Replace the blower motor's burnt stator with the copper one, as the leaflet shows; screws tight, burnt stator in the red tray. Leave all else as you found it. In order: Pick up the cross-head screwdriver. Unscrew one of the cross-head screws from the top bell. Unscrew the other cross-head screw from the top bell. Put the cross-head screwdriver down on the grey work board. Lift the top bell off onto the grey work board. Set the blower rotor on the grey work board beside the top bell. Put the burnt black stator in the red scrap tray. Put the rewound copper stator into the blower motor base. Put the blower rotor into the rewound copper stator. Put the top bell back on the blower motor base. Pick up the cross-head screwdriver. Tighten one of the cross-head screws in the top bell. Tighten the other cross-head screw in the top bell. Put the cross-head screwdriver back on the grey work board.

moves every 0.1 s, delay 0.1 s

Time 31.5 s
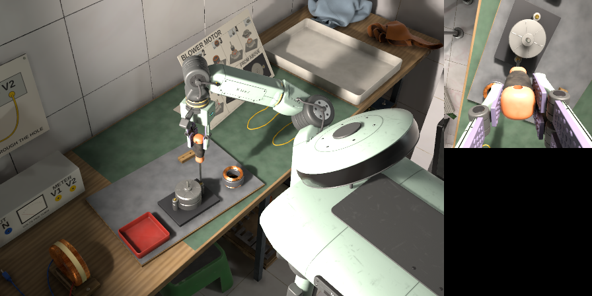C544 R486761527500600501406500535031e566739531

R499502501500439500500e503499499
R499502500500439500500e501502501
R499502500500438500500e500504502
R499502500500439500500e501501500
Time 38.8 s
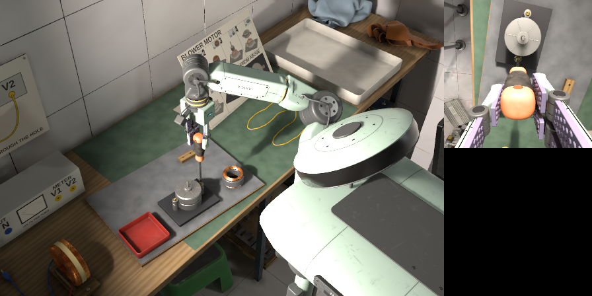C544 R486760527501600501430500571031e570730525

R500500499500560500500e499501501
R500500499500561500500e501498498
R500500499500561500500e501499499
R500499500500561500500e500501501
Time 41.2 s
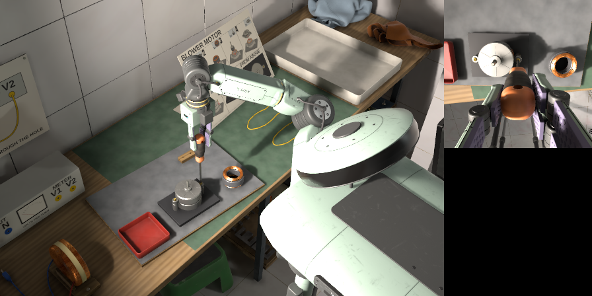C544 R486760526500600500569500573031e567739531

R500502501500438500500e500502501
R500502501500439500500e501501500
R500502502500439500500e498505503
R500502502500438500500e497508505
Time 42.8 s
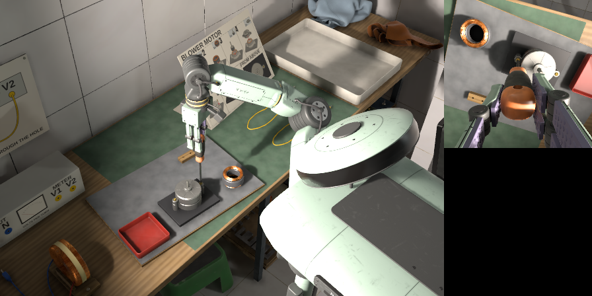C544 R485760527499600500460500409031e565742533

R499497500500488500500
R500497500500521500500
R501498500500546500500e512477486
R501499500500558500500e512477485
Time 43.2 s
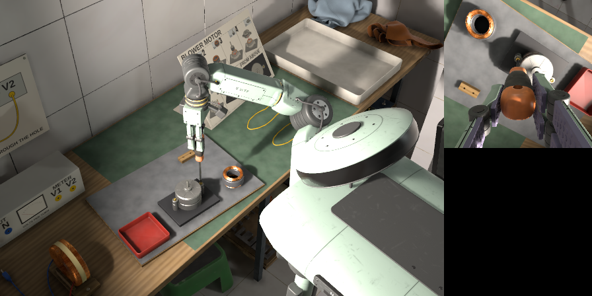C544 R485760527500600500460500408031e566740532

R501499501500560501500
R501500501500560501500e507486490
R501499500500561500500e502495497
R501499500500560500500e500497498
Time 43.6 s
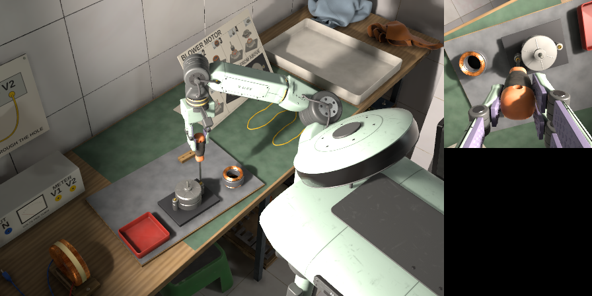C544 R486760527500600501404500471031e570731526

R501500500500560500500e500498499
R501500500500559500500e500501500
R501500499500559500500e500499499
R500500499500560500500e500500500
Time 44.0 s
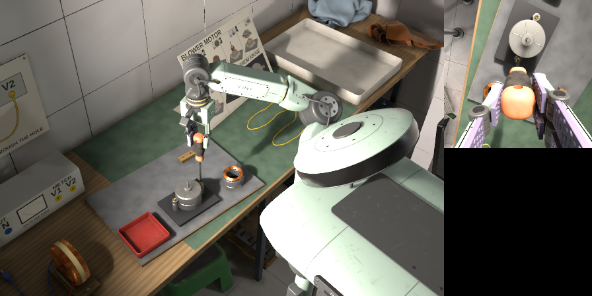C544 R486760527500600501416500554031e570731526

R500499499500561500500e500499500
R500500499500560500500e499501501
R500500499500560500500e500501501
R500500499500561500500e500500500
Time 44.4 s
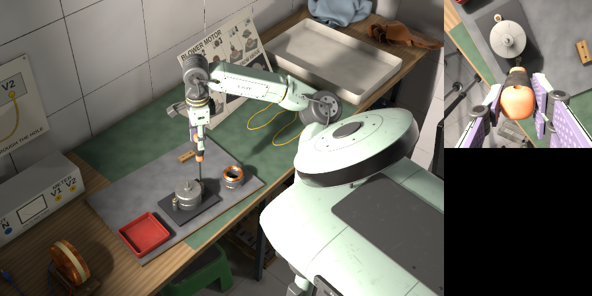C544 R486760527501600500487500599031e570730526

R500500499500561500500e500500500
R500500499500560500500e500502501
R499499500500560500500e500499499
R499499500500561500500e500498499
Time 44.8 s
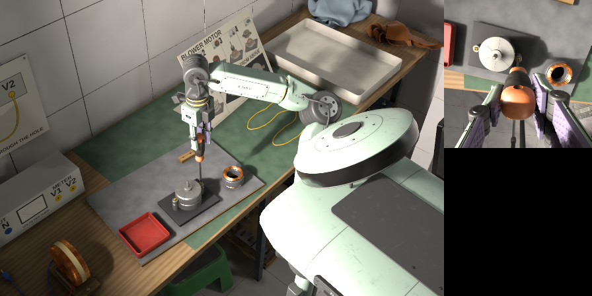C544 R486760526501600499568500573031e570731526

R499500500500560500500e500500500
R499500500500561500500e500503502
R499500500500557500500e500500500
R500500500500536500500e500499499
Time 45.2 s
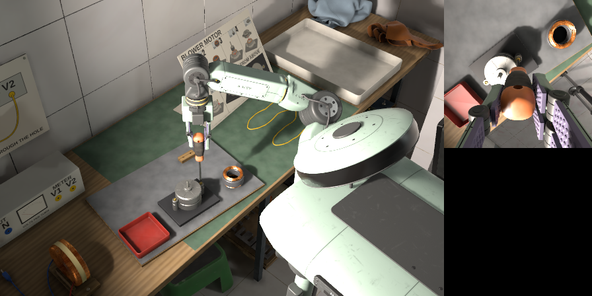C544 R485760526500600499600500496031e570731526

hold
R500500500
R500499500500500500500
R500500500
R500502500
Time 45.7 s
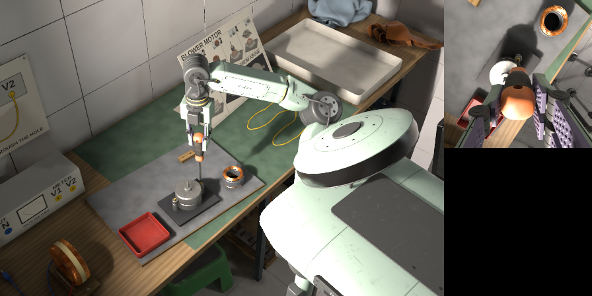C544 R485760526500600499597500474031e570731525

R500505500500496500500
R500504500500476500500
R500502500500454500500
R501502500500442500500
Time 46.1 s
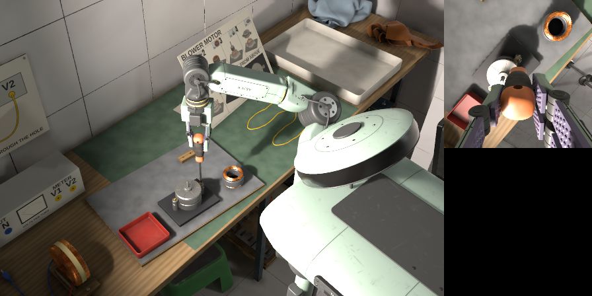C544 R485760526500600499600500496031e570732527

R501502501500439500500e493518511
R501502501500438500500e498507504
R501502501500438500500e500503502
R501502501500438500500e501502501
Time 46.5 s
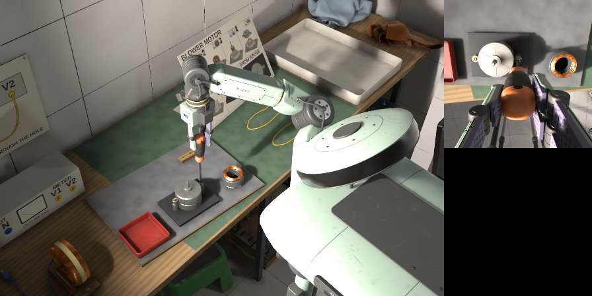C544 R486760526501600500569500573031e566739531

R500502501500438500500e502500500
R500502501500438500500e502498499
R500502501500439500500e501502501
R500502502500439500500e499504502
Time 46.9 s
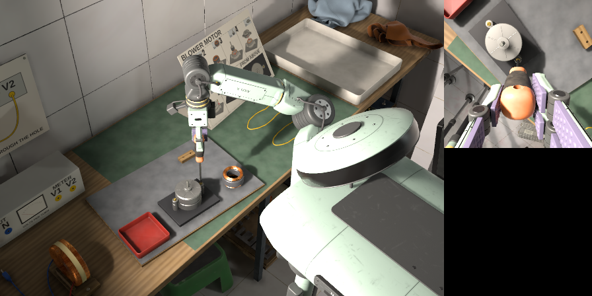C544 R486760527501600501487500599031e567739531

R499502502500440500500e500501500
R499502501500440500500e502498498
R499502501500440500500e501500500
R499502501500438500500e500503502
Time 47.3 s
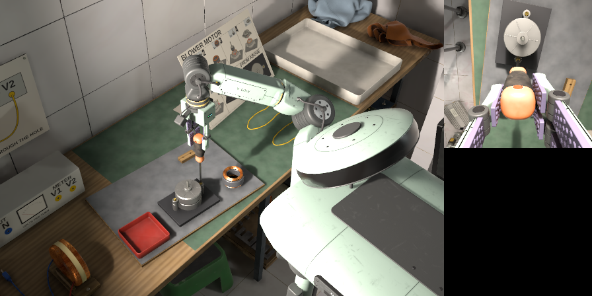C544 R486760527500600501417500555031e567739531

R499502501500438500500e500501501
R499502501500439500500e501501500
R499502500500438500500e499504502
R499502500500439500500e499502501
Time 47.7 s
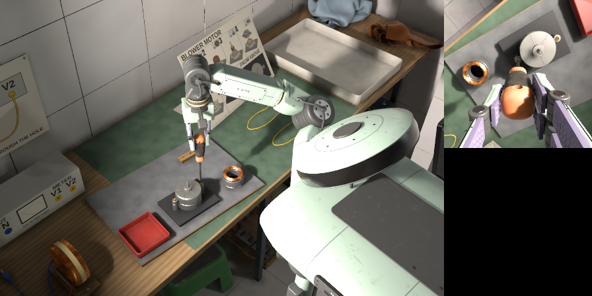C544 R486760527500600501404500472031e567739531

R499502500500438500500e500500500
R499502500500439500500e498505503
R499502500500443500500e495509505
R499500500500462500500
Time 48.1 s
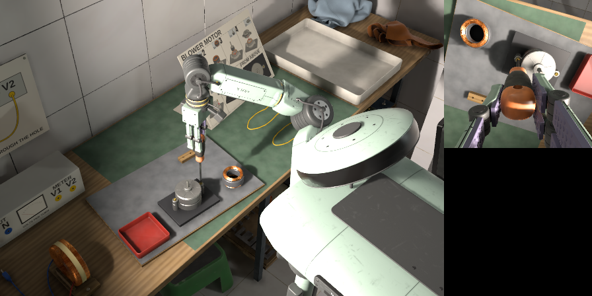C544 R485760527499600500460500408031e566740532

R499497500500489500500e500497498
R500497500500521500500
R501497500500546500500
R501499501500559500500
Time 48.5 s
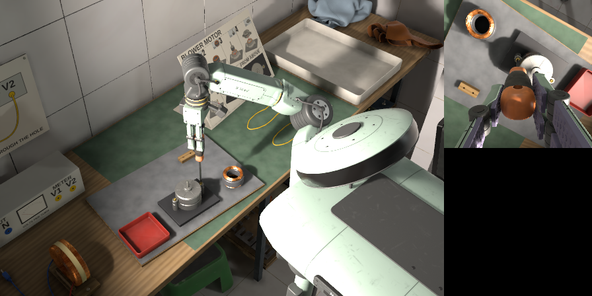C544 R485760527500600500461500408031e566740532

R501499501500561501500
R501500501500561501500e507485490
R501500500500561500500e502496498
R501500500500560500500e500498499
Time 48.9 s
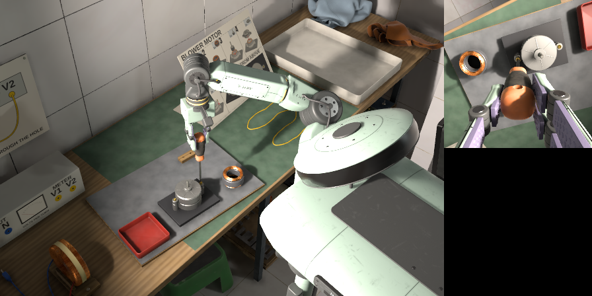C544 R485759527499600501405500470031e570731526

R501500500500561500500e500498498
R501499499500561500500e500501500
R501499499500561500500e499501501
R501500499500560500500e500500501
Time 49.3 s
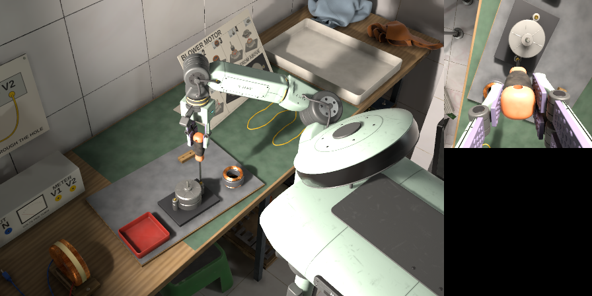C544 R486759527500600501416500555031e570731525

R501500499500560500500e501497498
R500500499500560500500e501499499
R500500499500561500500e499502501
R500500499500561500500e498504503
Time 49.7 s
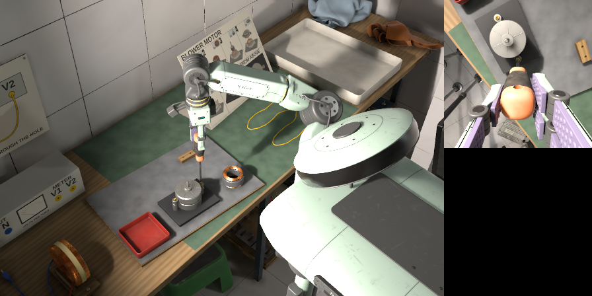C544 R486759527501600500488500599031e570730525

R500500499500560500500e500500500
R499499499500560500500e500498499
R499499499500560500500e500500500
R499500500500561500500e499502502
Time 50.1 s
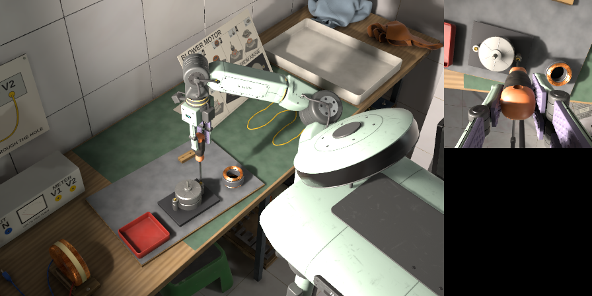C544 R486759526501600500568500573031e570730525

R499500500500561500500e501499499
R499500500500560500500e500499499
R499500500501556500500e498505503
R499500500500536500500e497507505
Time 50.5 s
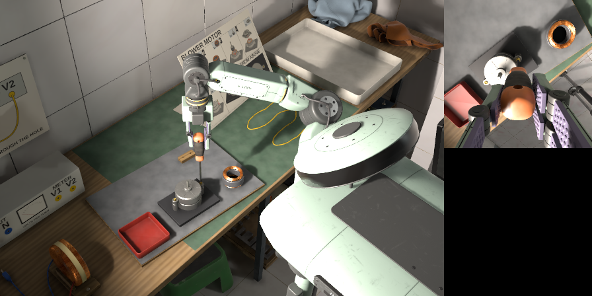C544 R485759526500600499600500495031e570730525

R500500500500514500500
hold
hold
R500502500
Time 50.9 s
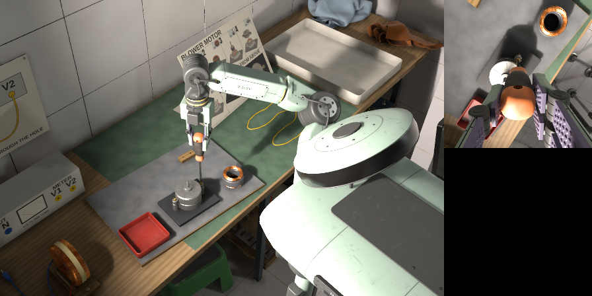C544 R485759526500600500596500474031e569732527

R500505500500496500500
R500504500500476500500
R500502500500454500500
R501502501500441499500e491519513
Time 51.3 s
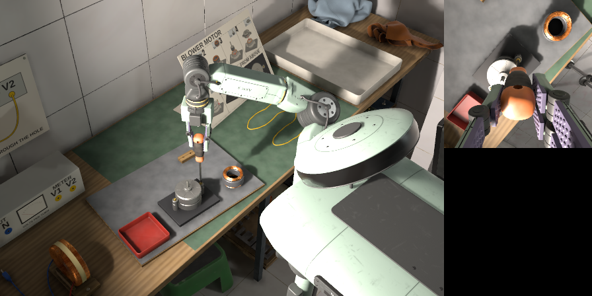C544 R486760526500600500600500496031e569734528

R501502501500440500500e495512507
R501502501500439500500e499507504
R501502501500439500500e500502501
R500502501500439500500e503497498
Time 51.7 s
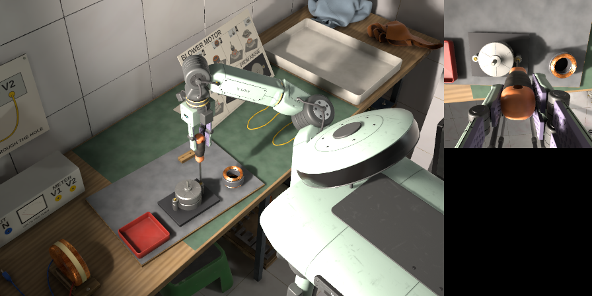C544 R486760526500600500569500573031e566739531

R501502501500438500500e502500499
R500502501500438500500e500504502
R500502502500439500500e500502501
R499502502500439500500e500501501
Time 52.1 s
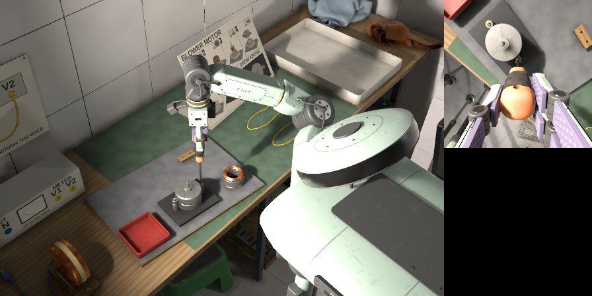C544 R486760527500600501488500599031e567739531

R499502502500439500500e501501500
R499502501500439500500e500501500
R499502501500438500500e502500500
R499502501500438500500e501501501
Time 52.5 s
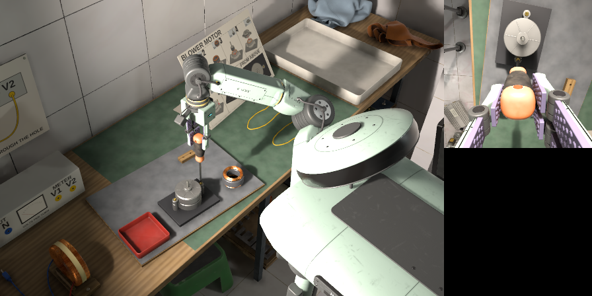C544 R486760527500600501416500555031e566739531

R499502501500439500500e499504502
R499502501500439500500e499503501
R499502500500439500500e500500500
R499502500500439500500e501498499
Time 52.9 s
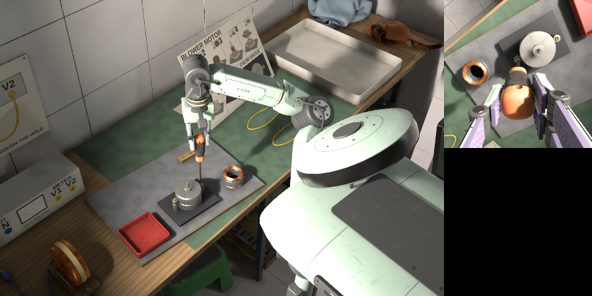C544 R486760527500600500404500471031e566740532

R499502500500439500500e499502501
R499502500500439500500e495510506
R499502500500442500500e494510506
R499502500500462500500
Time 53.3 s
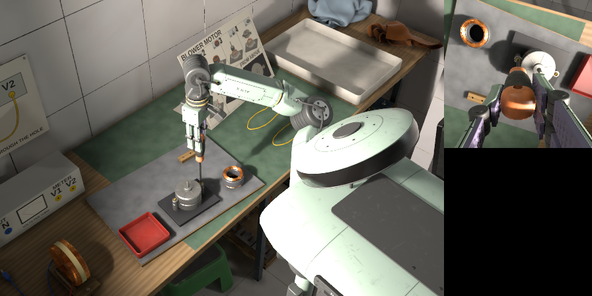C544 R485760527499600500460500408031e566741532

hold
hold
hold
R500498500e502495497
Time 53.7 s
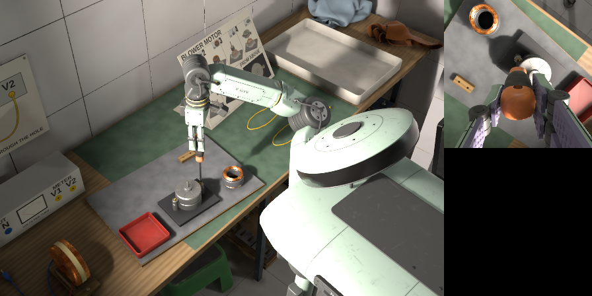C544 R485760527499600500482500402031e565742533

R499495501500503500500e502490495
R498494503500523500500e504483491
R497497506500544500500e506477487
R494499510500555500500e505475485
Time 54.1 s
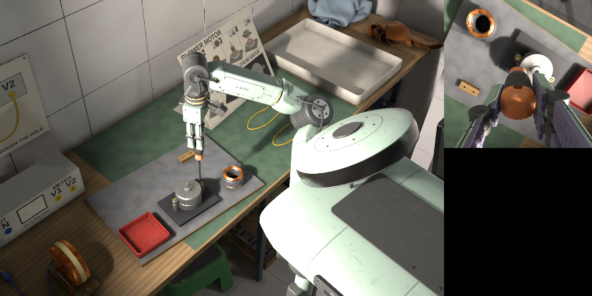C544 R485759528500600500462500408031e565739531

R490499512500558500500e499478487
R487499511501557500500e491488494
R485499509501558500500e486498501
R484500507500558501500e483503504
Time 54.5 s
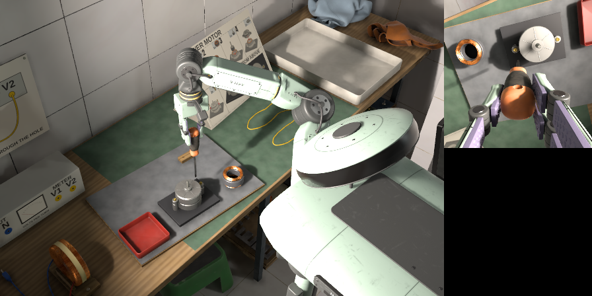C544 R480758532500600501406501466031e565730526

R483500505500558501500e484499501
R483500501500558500500e484499501
R483499496501557500500e483501502
R484500493501557500500e485499500
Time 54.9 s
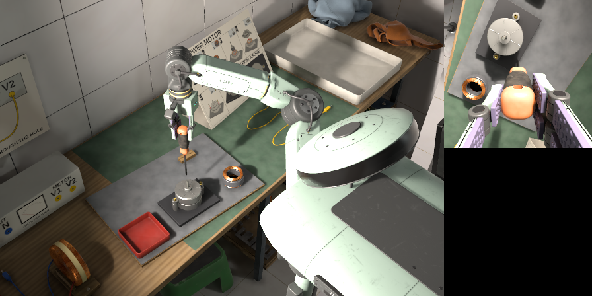C544 R473758534500600500411500546031e558730527

R484500492500559500500e484499499
R485500490500558501500e485501500
R486500488500558501500e487499499
R487500485500558500500e488499499
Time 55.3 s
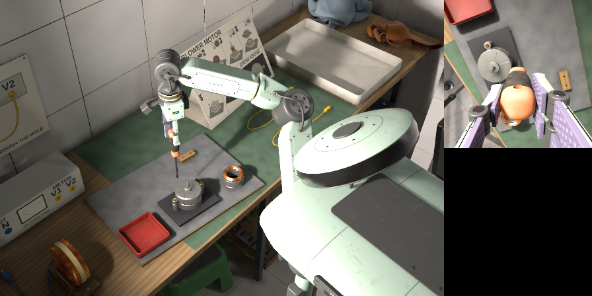C544 R467758530501600500475500597031e551730527

R489499484500558500500e488500500
R491500483500557500500e490501500
R493500483500558500500e492501500
R496500481500559500500e494502501
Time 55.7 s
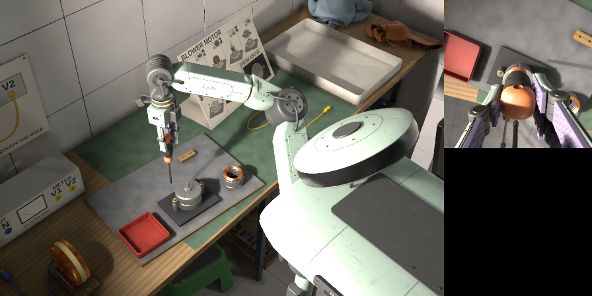C544 R462758523501600500554500584031e546730527

R499499481500557500500e499498499
R502500482500557500500e502497498
R504500483500559500500e503500500
R506502484500558500500e504503502
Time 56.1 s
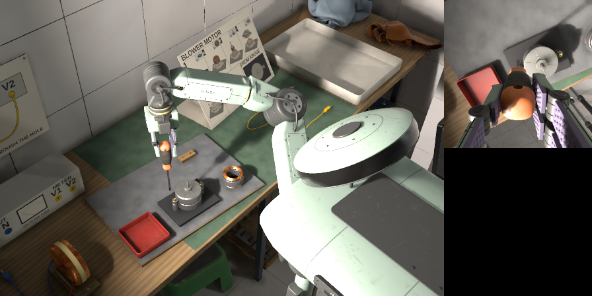C544 R462758515500600500599500516031e545730527

R508502487499557500500e507501501
R508502491499556500500e507501501
R506501494500552500500e509494496
R503501497500534500500e507492495
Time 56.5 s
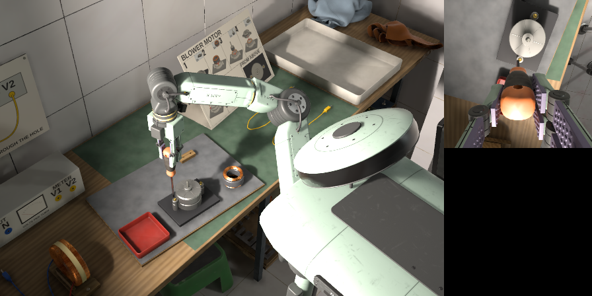C544 R465759511500600499579500439031e548730527

R501501499500515500500
hold
hold
R500499500500500500500
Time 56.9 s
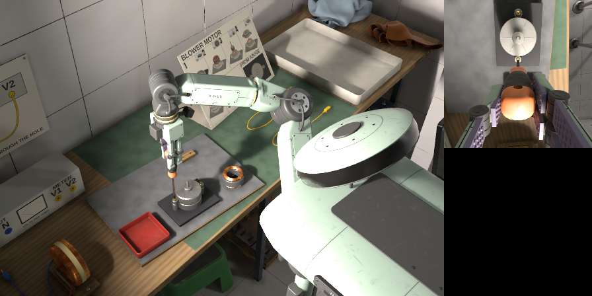C544 R466760510500600500564500423031e550728526

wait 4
R500500501
R500501501
R501502500
R501504500
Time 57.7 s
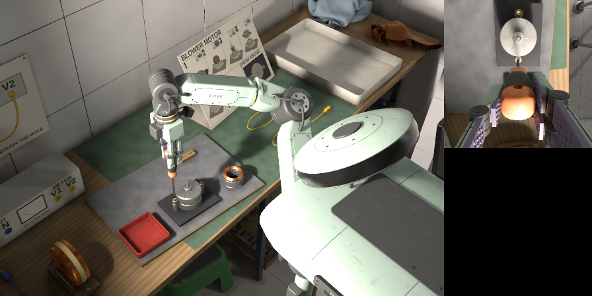C544 R466760510500600500564500423031e550728526

R500505500
hold
R500502500
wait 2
R500502500500477499500
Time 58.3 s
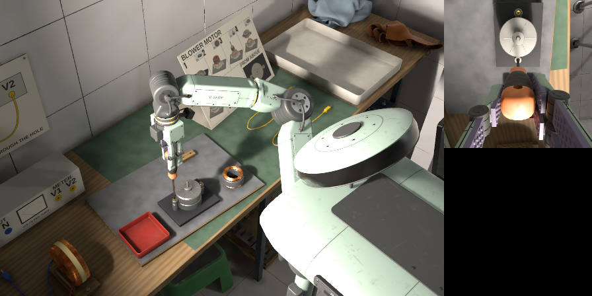C544 R466761510499600500564500423031e550729526

R500502500500453499500
R500502500500441499500
R501502500500440500500e485529515
R501502500500439500500e490520510
